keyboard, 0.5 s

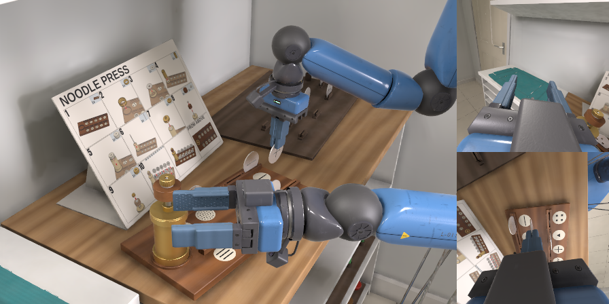R 116 540 982, -5 100 8, 79 8 -60, 1. L -54 402 524, -100 0 -7, -7 0 100, 64. Base. Camera 670, 1 50 86, 100 -1 0

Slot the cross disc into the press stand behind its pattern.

R> a43 r2 s107 i1 e3 x1
